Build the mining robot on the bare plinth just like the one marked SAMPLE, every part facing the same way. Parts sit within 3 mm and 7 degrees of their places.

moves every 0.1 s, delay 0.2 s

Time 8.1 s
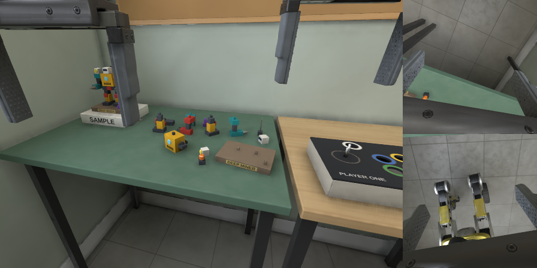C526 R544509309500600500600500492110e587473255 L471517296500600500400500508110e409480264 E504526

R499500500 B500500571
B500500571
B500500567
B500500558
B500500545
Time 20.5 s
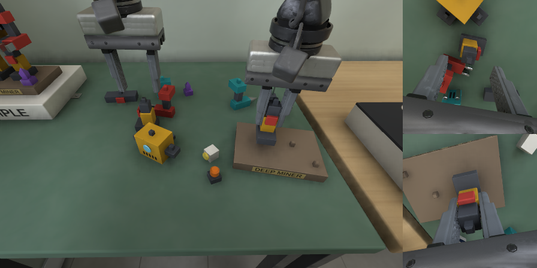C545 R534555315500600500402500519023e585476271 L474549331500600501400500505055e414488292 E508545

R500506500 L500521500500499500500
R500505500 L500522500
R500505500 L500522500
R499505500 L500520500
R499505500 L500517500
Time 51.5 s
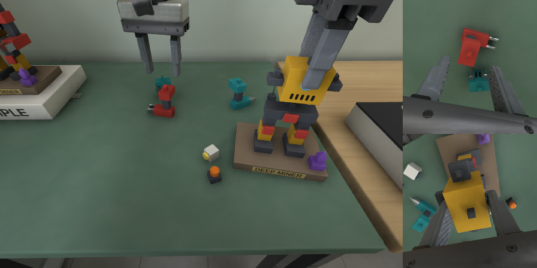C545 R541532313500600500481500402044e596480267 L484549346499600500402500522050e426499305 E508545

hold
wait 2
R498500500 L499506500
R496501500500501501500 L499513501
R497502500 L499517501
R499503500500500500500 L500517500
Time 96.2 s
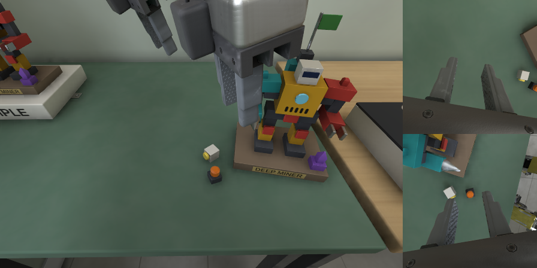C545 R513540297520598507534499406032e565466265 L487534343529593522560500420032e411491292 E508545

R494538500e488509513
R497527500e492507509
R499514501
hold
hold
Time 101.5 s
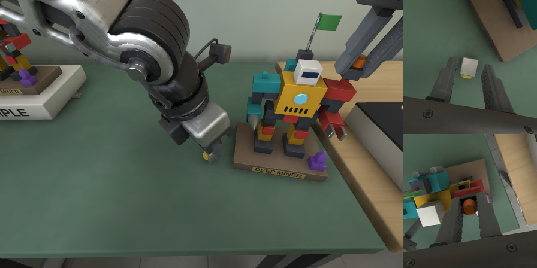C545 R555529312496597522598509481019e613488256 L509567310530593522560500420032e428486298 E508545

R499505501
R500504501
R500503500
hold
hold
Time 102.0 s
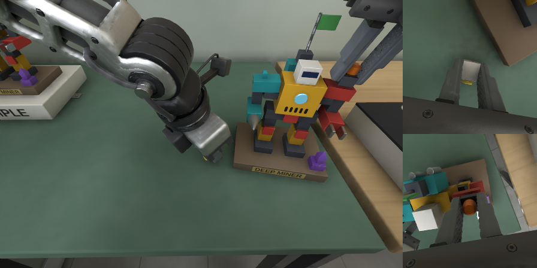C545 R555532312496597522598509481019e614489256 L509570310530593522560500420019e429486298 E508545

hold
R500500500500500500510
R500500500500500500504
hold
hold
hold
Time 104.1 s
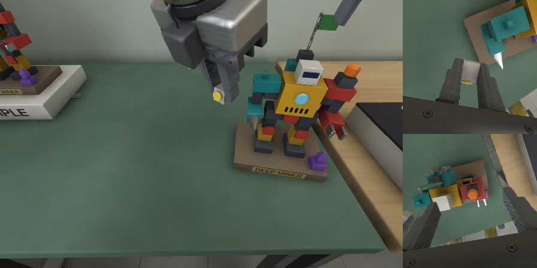C545 R557512312496597522598509481080e610482254 L515532312526593526576497435019e430474287 E508545

R549498499 L525479510499471497500
R551501499e519516483 L523489510500473497500
R543501500e514512485 L517500508500479497500
R531500499 L509509505500488498500
R519500500 L503511502
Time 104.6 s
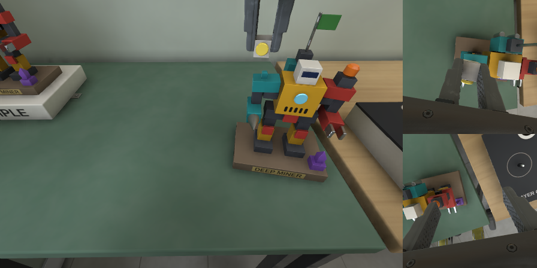C545 R581509311495597522598509481080e619490246 L526522317516593534597492477019e447467282 E508545

hold
L500502500500500500500
hold
hold
R500500500
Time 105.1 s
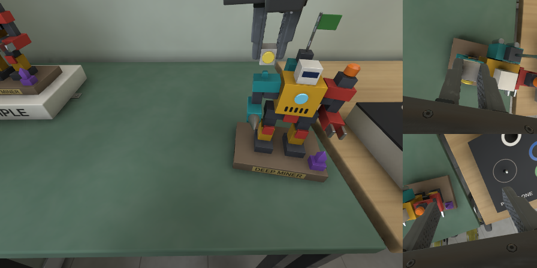C545 R586509311496597522598509481080e620491245 L527525318515593535598491481019e449467282 E508545

hold
L501503500499500500500
L501505500
L501506500499500501500
L500505499
L500505500
L500505500
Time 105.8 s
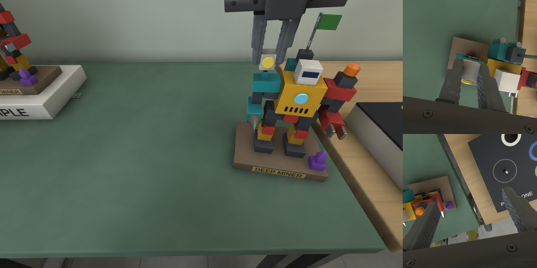C545 R586509311496597522598509481080e620491245 L528528318514593533598492481019e450468283 E508545

L501506500
L501506499
L500505500
L500504500e500498498
hold
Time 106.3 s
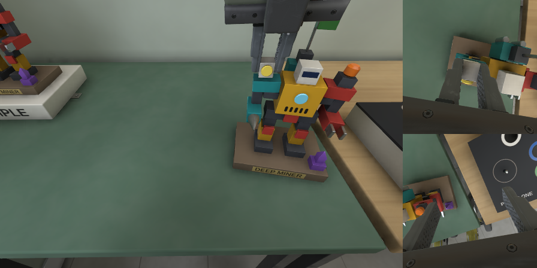C545 R586509311496597522598509481080e620491245 L528530318514593534598492481019e450468284 E508545

hold
hold
L500500500500500500510
L500500500500500500504
hold
L502500499
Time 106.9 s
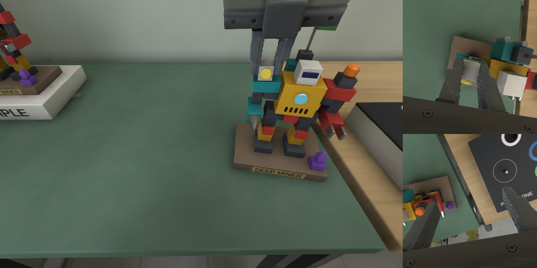C545 R586510311496597522598509481080e620491245 L528531318514593534598492481029e450468283 E508545

L503500499
hold
hold
L499500500
L498500501
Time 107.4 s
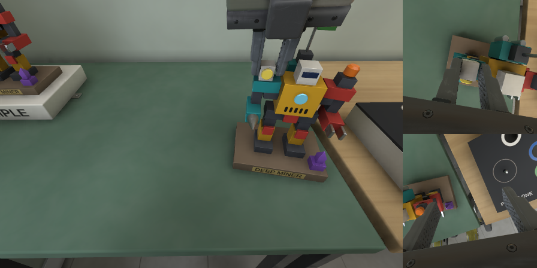C545 R586510311496597522598509481080e620491245 L528531317514593534598492481023e451468283 E508545

hold
L499498500500500500506
L499489500
L497479499500500500540
L483482494500500500540
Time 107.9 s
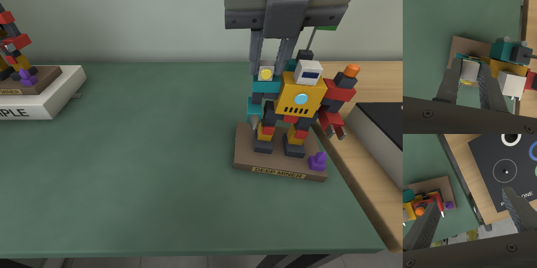C545 R586510311496597522598509481080e620491245 L528530318514593533598492481029e450467283 E508545

L467492488500500500540
L453501484500500500540
L448507482500500500512
L452515483e450512494
L460521486e459515499
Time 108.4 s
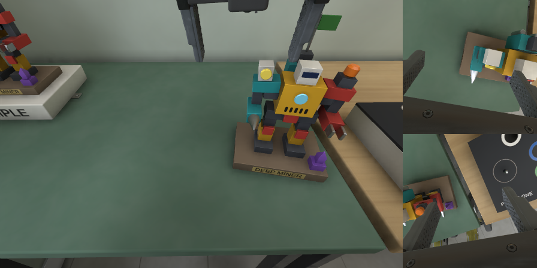C545 R586510311496597522598509481080e620491245 L513525312515593534598492481110e432467278 E508545

L475523491
L488519496
L496512499
hold
hold
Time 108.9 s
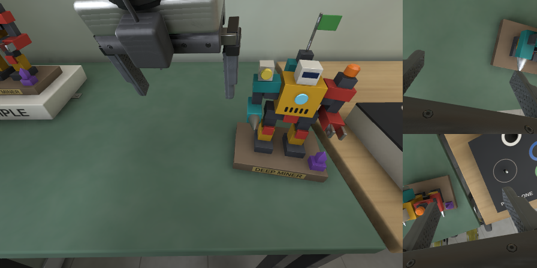C545 R586510311496597522598509481080e620491245 L498535307515593534598492481110e420472278 E508545

hold
hold
hold
hold
hold
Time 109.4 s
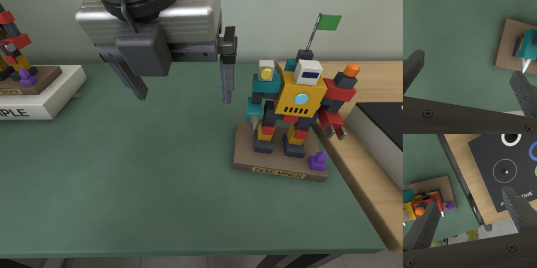C545 R586510311496597522598509481080e620491245 L498535307514593534598492481110e420471278 E508545

hold
hold
hold
hold
hold
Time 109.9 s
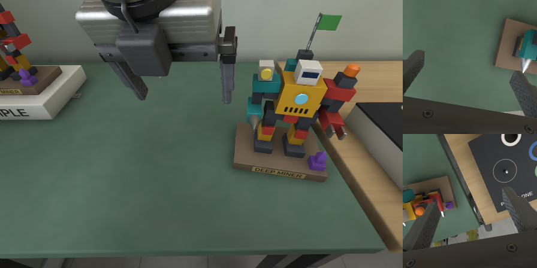C545 R586510311496597522598509481080e620491245 L498535307514593534598492481110e420471278 E508545

done
